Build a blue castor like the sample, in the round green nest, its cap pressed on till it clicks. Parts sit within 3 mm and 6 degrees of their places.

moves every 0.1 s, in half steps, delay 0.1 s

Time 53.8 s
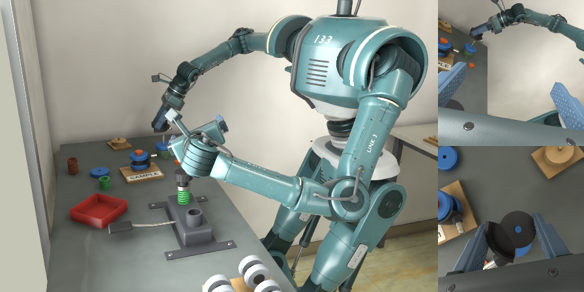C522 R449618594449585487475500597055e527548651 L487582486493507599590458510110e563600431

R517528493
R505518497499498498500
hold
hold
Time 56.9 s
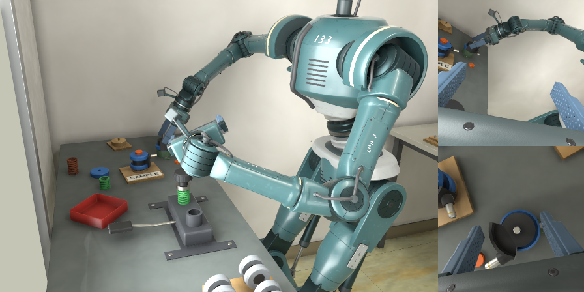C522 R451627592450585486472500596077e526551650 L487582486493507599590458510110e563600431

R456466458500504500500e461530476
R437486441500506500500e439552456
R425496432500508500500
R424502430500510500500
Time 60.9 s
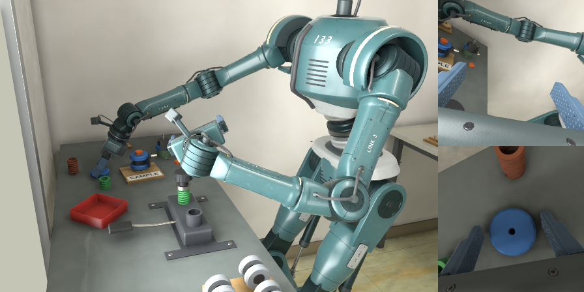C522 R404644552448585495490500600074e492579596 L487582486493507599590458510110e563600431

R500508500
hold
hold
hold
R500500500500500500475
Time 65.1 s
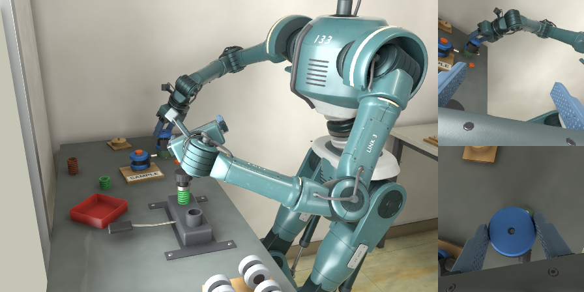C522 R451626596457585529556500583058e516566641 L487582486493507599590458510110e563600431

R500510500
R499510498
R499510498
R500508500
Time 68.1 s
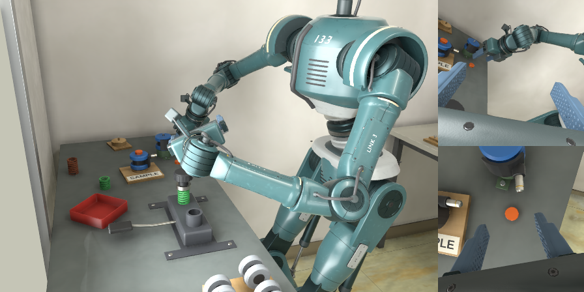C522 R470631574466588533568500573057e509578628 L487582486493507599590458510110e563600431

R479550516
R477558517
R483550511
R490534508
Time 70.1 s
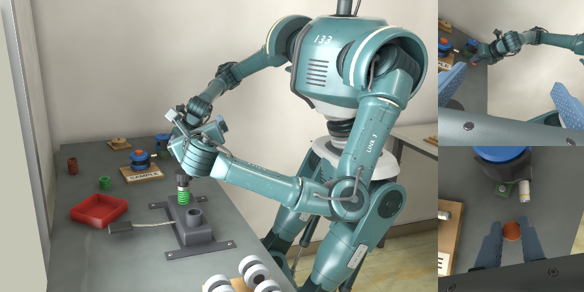C522 R467635577465588531566500575022e510577630 L487582486493507599590458510110e563600431

R502432499500480500500
R488454511500478500500
R475474525500472500500
R468482536500468500500
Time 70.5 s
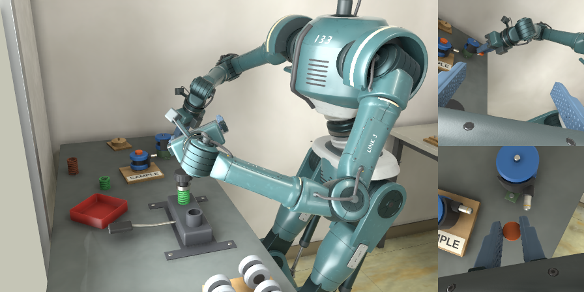C522 R465623579460588524552500586022e512569636 L487582486493507599590458510110e563600431

R463486541500466500500
R461490545500466500500
R456492548501466502500
R456494548501468502500
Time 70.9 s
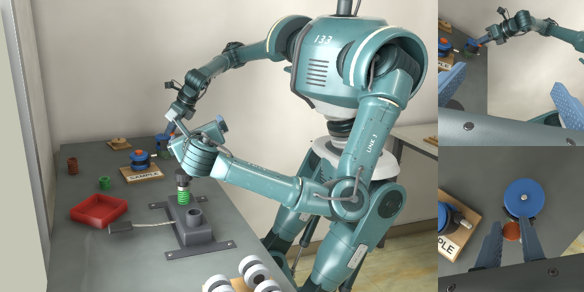C522 R456621589455588513528500596022e519559645 L487582486493507599590458510110e563600431

R467504539500480500500
R481514527500492500500
R491512512
R497504504
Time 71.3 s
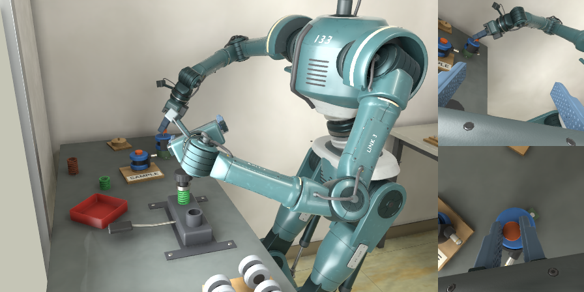C522 R451623595453588509518500598022e521555647 L487582486493507599590458510110e563600431

R500500500500500500500
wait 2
R500504500
R500510500
R500512500
R500512500
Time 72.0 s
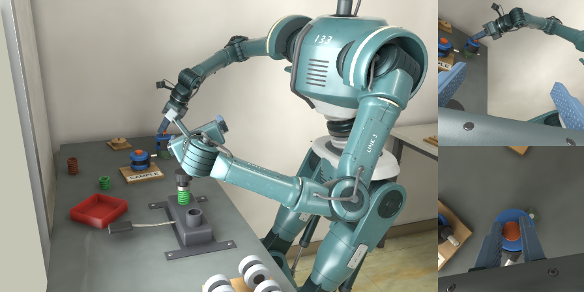C522 R451624595454588509518500598022e521556647 L487582486493507599590458510110e563600431

hold
R500502500
hold
hold
R500500500500500500510
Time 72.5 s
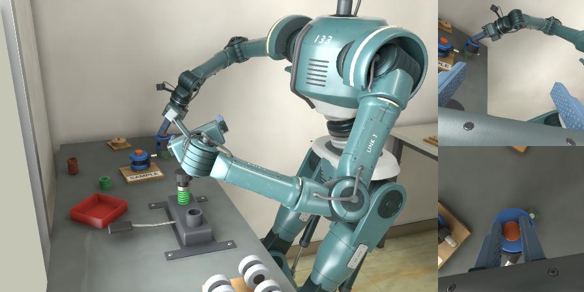C522 R451625595453588509518500598022e521556647 L487582486493507599590458510110e563600431

R500500500500500500507
hold
hold
R498496501500500500508
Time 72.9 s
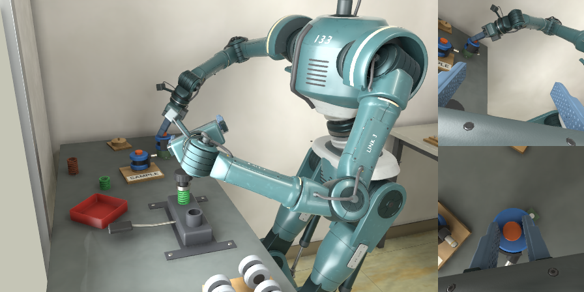C522 R451625595453588509518500598029e521556647 L487582486493507599590458510110e563600431

R498482501
R498476501
R500486500
hold
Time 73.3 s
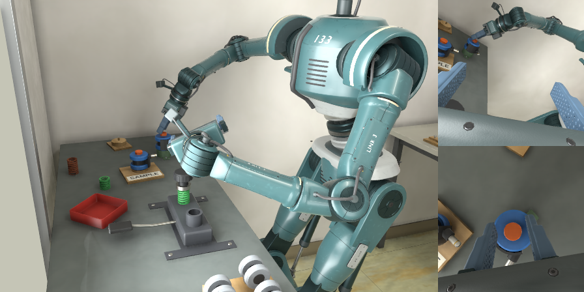C522 R450622595453588509518500598037e521555647 L487582486493507599590458510110e563600431

hold
R499500498500500500473
hold
R500500500
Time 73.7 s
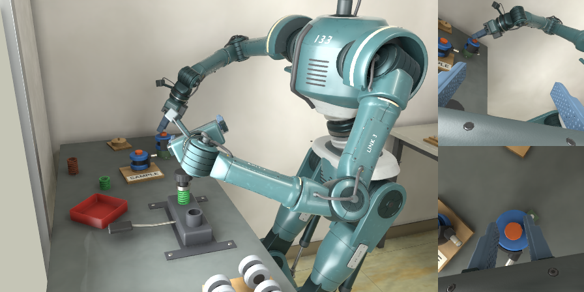C522 R450622595453588509518500598023e521555647 L487582486493507599590458510110e563600431

hold
hold
hold
R500504500
R500510500
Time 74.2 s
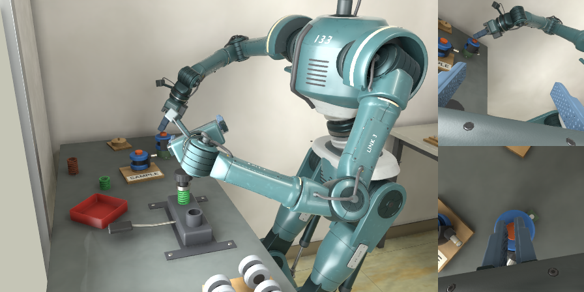C522 R450622595453588509518500598010e521555647 L487582486493507599590458510110e563600431

R500518500
R500522500
R501526502
R501532502
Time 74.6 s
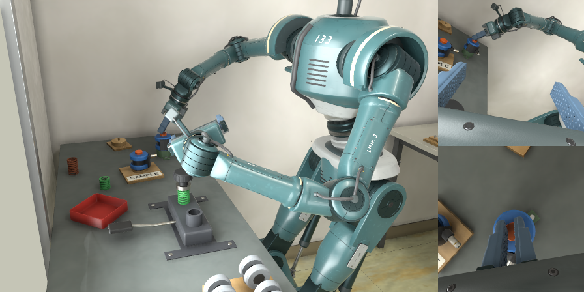C522 R450623595452587509518500598010e521556647 L487582486493507599590458510110e563600431

R503536501
hold
hold
hold
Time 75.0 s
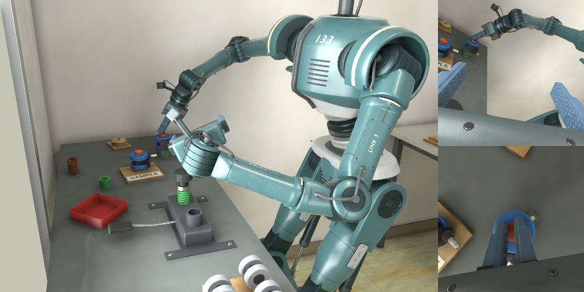C522 R450624595451587509518500598010e521556647 L487582485493507599590458510110e563600431

R503514501
R503488501499500494537
R503448501
R507408501500500500540
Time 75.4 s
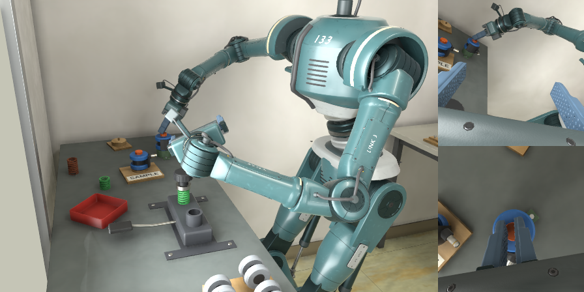C522 R450622595454588509518500598019e522554648 L487582486493507599590458510110e563600431

R514398497500498500540
R517408497500498500540
R515430498500500500533
R511456499
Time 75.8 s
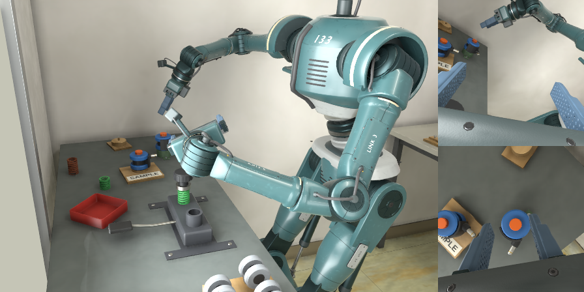C522 R453600595453588509518500598055e524548650 L487582486493507599590458510110e563600431

R503478498
hold
hold
hold
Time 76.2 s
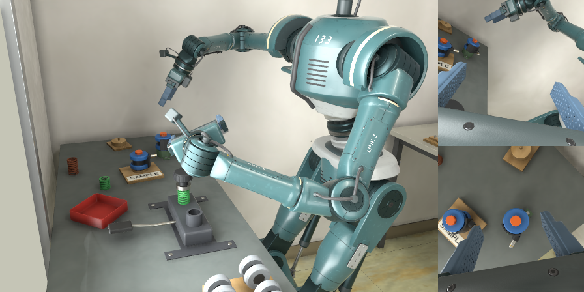C522 R454596595453588509518500598075e524547650 L487582486493507599590458510110e563600431

hold
hold
hold
hold
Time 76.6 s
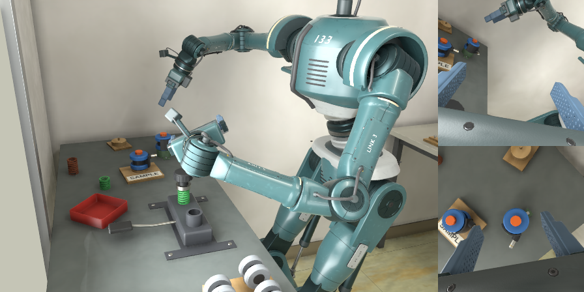C522 R454596595453588509518500598075e524547650 L487582486493507599590458510110e563600431

hold
hold
hold
hold
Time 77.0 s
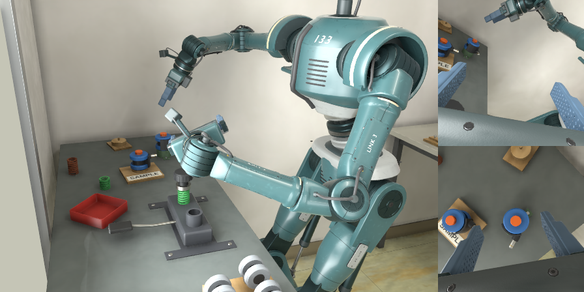C522 R454596595453588509518500598075e524547650 L487582486493507599590458510110e563600431

done
